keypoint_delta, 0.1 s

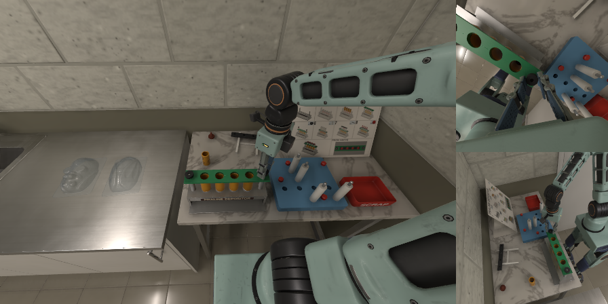R 124 452 336, -1 100 0, 63 0 78, 29. Base. Camera 646, 0 74 68, 100 0 0

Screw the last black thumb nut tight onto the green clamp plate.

R500500500497500520507500475
